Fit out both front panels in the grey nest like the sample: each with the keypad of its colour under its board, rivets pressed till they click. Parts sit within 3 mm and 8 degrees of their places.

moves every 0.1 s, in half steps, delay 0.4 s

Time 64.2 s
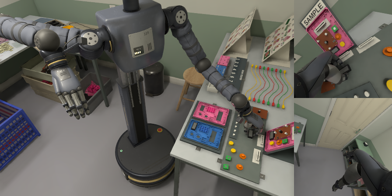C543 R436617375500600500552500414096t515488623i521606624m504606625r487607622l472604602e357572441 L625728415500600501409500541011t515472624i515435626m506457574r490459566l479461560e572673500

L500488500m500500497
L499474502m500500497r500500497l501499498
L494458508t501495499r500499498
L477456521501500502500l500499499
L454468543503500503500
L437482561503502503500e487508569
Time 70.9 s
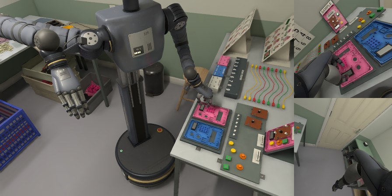C543 R436617375500600500552500414096t515488623i521606624m504606625r487607622l472604602e357572441 L573719463500600500411500546016t515475624i515431626m506456570r490460564l478460557e548667555

L558498408500498500500m500500502e534526402
L558498408e532518403
L558500408
L558500408
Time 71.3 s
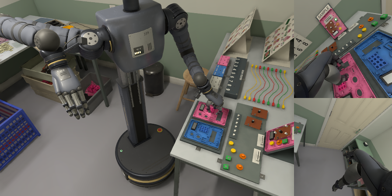C543 R436617375500600500552500414096t515488623i521606624m504606625r487607622l472604602e357572441 L585719444499600500411499546016t515474624i515431626m507457573r490460566l478460558e556675536

L556500408
L556498408
L559498410
L559500410
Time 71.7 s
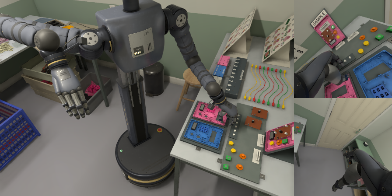C543 R436617375500600500552500414096t515488623i521606624m504606625r487607622l472604602e357572441 L598719423499600501411499545016t515474624i515431626m507457574r490460566l479461559e563678514

L558500408
L557502410
L553508418
L545516433
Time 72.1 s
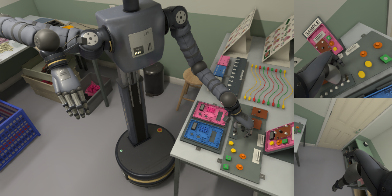C543 R436617375500600500552500414096t515488623i521606624m504606625r487607622l472604602e357572441 L611719403499600501411499546016t515474624i515431626m507457574r490460566l479461559e567674492

L526516461
L507514488
L501510502
hold
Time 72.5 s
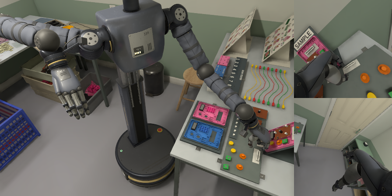C543 R436617375500600500552500414096t515488623i521606624m504606625r487607622l472604602e357572441 L621720387499600501411499546016t515474624i515431626m507457574r490460566l479461559e570667476

hold
hold
hold
Lt500499500i500502500
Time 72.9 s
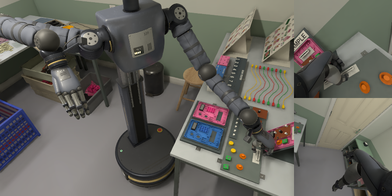C543 R436617375500600500552500414096t515488623i521606624m504606625r487607622l472604602e357572441 L623722383500600500411499545015t515474624i515431626m507457574r490460566l479461559e570663469

Lt501495499i501507499m500500499r500500499
Lt500497500i500504500m500500501r500499500
Lt500497500i500504499m499500500
Lt501493499i501507498m500500498r500500498l500500499
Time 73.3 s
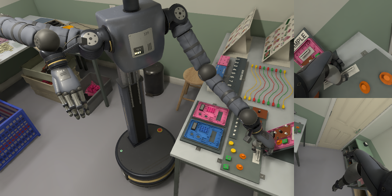C543 R436617375500600500552500414096t515488623i521606624m504606625r487607622l472604602e357572441 L623723383500600500411500545015t515474624i515431626m507457574r490460566l479461559e570663469

Lt500499500i500502500m500499500r500501500l500500501
L500504500t500496499i500505499m500500499r500500499l500500499
L500510500500498500500t499503501i499496501m500500502r500500501l500500501
L500516500
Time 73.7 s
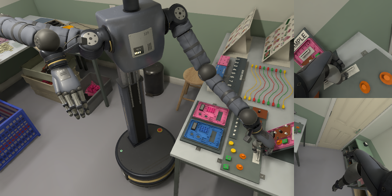C543 R436617375500600500552500414096t515488623i521606624m504606625r487607622l472604602e357572441 L623723383500600500411500545009t515470624i515437625m506457574r490459566l479461559e570663469

L501522502
L500520500
L500510500
L502502499
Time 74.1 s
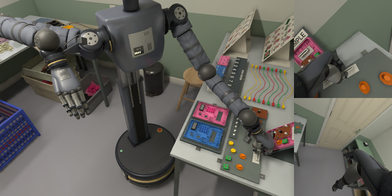C543 R436617375500600500552500414096t515488623i521606624m504606625r487607622l472604602e357572441 L623725383500600500411499545007t515469624i515438625m506457574r490460566l478461559e570663468

hold
hold
hold
hold
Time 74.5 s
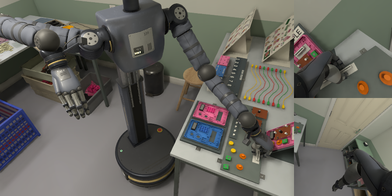C543 R436617375500600500552500414096t515488623i521606624m504606625r487607622l472604602e357572441 L623727383500600500411500545009t515470624i515437625m506456575r490460566l478461560e570663467

Lt500495500i500503500
Lt500494500i500504500
Lt500494500
Lt500495500i500504500
Lt500499500i500501500
Lt501496499i501504499m500500498r500500499l501500499
Lm500500497r500500497l501500497
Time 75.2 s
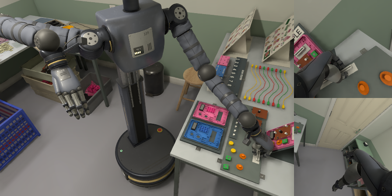C543 R436617375500600500552500414096t515488623i521606624m504606625r487607622l472604602e357572441 L623727383500600500411500545003t515466625i515440625m506457575r490460566l478461560e570663467

L500494500t501494498i501506498m500500497
L498484501m500500497r500500497
L493466504499500498500t500495499i500505499m500500497r500499498l500499498e508506519
L483456511m500500497r500499498
L457462530499500498500
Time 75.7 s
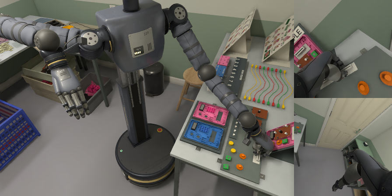C543 R436617375500600500552500414096t515488623i521606624m504606625r487607622l472604602e357572441 L623727384500600500411500545001t515464625i516440626m507456573r490460565l479461558e570663467

L433476547499500496500
L416490556500500494500
L413498559500500494500
L411500560
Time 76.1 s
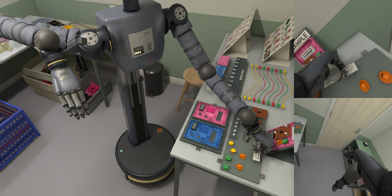C543 R436617375500600500552500414096t515488623i521606624m504606625r487607622l472604602e357572441 L620720385501600500410501545001t515464625i516441626m507456569r490459561l479460555e570667475

L411502558501500496500e465530567
L411502558501500496500
L413504557499500496500
L424512552499498496500
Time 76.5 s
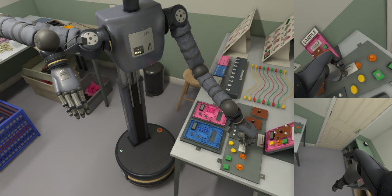C543 R436617375500600500552500414096t515488623i521606624m504606625r487607622l472604602e357572441 L603718397505600499411505545001t515464625i516441626m507456568r490459561l479460555e562676491

L439522541
L464522521502500499500
L489516505
hold
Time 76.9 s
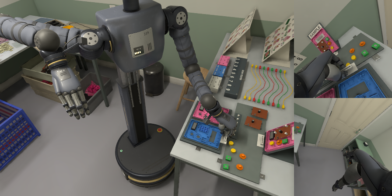C543 R436617375500600500552500414096t515488623i521606624m504606625r487607622l472604602e357572441 L586718408508600498411508545001t515464625i516441626m507456568r490459561l479460555e556680501

L502502499
hold
hold
hold
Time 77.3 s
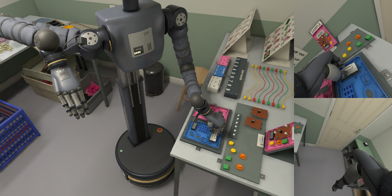C543 R436617375500600500552500414096t515488623i521606624m504606625r487607622l472604602e357572441 L578722414510600499411509544001t515464625i516441626m507456568r490459561l479460555e551682507

hold
L500508500
L498514501
L499514502
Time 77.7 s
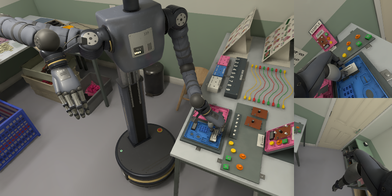C543 R436617375500600500552500414096t515488623i521606624m504606625r487607622l472604602e357572441 L578722414510600499411509544001t515464625i516441626m507456568r490459561l479460555e551682507

L499510502
L499504498
L496502495
L497502497496500501500
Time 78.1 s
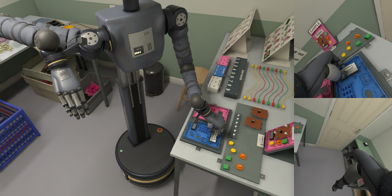C543 R436617375500600500552500414096t515488623i521606624m504606625r487607622l472604602e357572441 L578724414509600499411509544001t515464625i516441626m507456568r490459561l479460555e550682507

L498502501494500502500
L497500505497500503500
L497502505499500504500e507498504
L502504501503500510500
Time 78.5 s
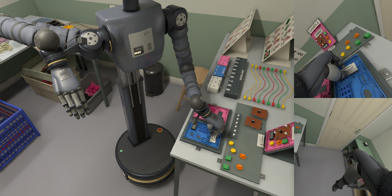C543 R436617375500600500552500414096t515488623i521606624m504606625r487607622l472604602e357572441 L577725414509600499411509544001t515464625i516441626m507456568r490459561l479460555e550682507

L506504498506500515500
L504502499505500511500
L501500498
hold
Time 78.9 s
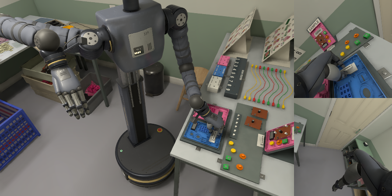C543 R436617375500600500552500414096t515488623i521606624m504606625r487607622l472604602e357572441 L577725414507600497410507544000t515463625i516440626m507456568r490459561l479460555e551682508

hold
hold
Lt501497499i501504499
Lt500499500i500501500
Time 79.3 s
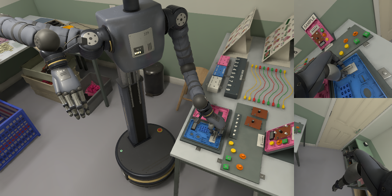C543 R436617375500600500552500414096t515488623i521606624m504606625r487607622l472604602e357572441 L577726414500600500410500544000t515464625i516441626m507456568r490459561l479460555e552682506

Lt500501500i500499500
Lt500502500i500498500
Lt500503500i500496500
Lt500505500i499496500
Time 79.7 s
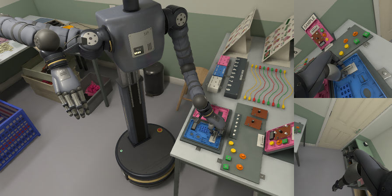C543 R436617375500600500552500414096t515488623i521606624m504606625r487607622l472604602e357572441 L577726414500600500410500544001t515464625i516441626m507456568r490459561l479460555e552682506

Lt500507500i499498500m500500502r500500502l500500502
Lt500507500m500501503
Lt500507500m500500505r500501503
Lt500507500m500500502r500500502l500500502
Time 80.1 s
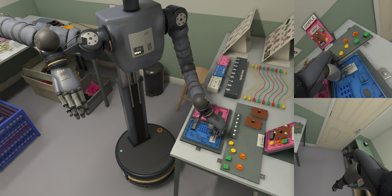C543 R436617375500600500552500414096t515488623i521606624m504606625r487607622l472604602e357572441 L577726414500600500410500544003t515465625i516438626m507456568r490459561l479460555e552682506

L496498501t500508501m500500502r500500502
L496488501m499500502r500500502
L501478502501500502500i500501499l500501501
L513472500t499509502
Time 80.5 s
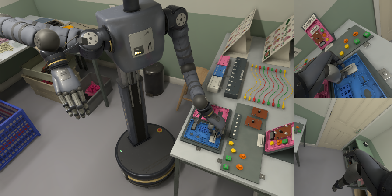C543 R436617375500600500552500414096t515488623i521606624m504606625r487607622l472604602e357572441 L578726414500600500410501544005t515466623i515436626m507457571r490460563l478460557e552682506

L532470497t500499501
L560478493t500496500
L587490491l501500500
L599498489
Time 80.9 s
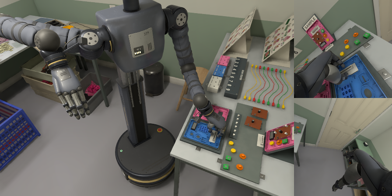C543 R436617375500600500552500414096t515488623i521606624m504606625r487607622l472604602e357572441 L577723414500600500410500544011t515472624i515437626m506457574r490460566l478460559e552682506

L603498488
L603498488t500499500e550476479
L601500489e550474477
L601500489499498498500e545474474
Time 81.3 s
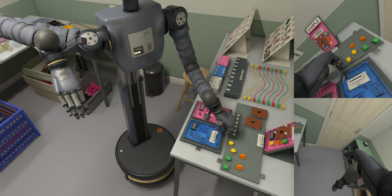C543 R436617375500600500552500414096t515488623i521606624m504606625r487607622l472604602e357572441 L590719413500600500410500544009t515471625i515437625m506457574r490460566l478461559e558680504

L599500489
L589506490
L573512493
L541512496
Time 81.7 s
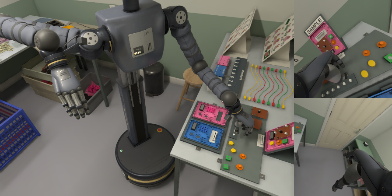C543 R436617375500600500552500414096t515488623i521606624m504606625r487607622l472604602e357572441 L612719410499600500410499544008t515470625i515437625m506457574r490460566l479461559e569675499

L512510499
L500506500
hold
hold
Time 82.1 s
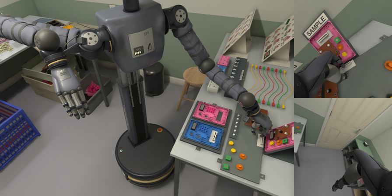C543 R436617375500600500552500414096t515488623i521606624m504606625r487607622l472604602e357572441 L631720408500600500410500543008t515470625i515437625m506457574r490460566l479461559e576669493

hold
hold
L500510500t500501500i500499500
L500520500501500502500
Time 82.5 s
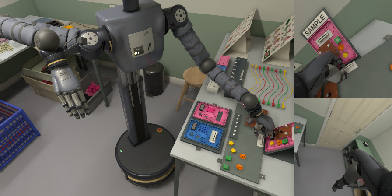C543 R436617375500600500552500414096t515488623i521606624m504606625r487607622l472604602e357572441 L633722408500600500410500543008t515470625i515437625m506457574r490460566l479461559e577669492

L499518498
L500512500
L495506504
L488504508
L486504508
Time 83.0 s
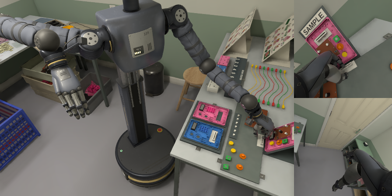C543 R436617375500600500552500414096t515488623i521606624m504606625r487607622l472604602e357572441 L633724408500600500410500543009t515470625i515437625m506457575r490460566l479461559e576669491

L486504508i499499501
L486504508
L486504508
L492500507i500501500
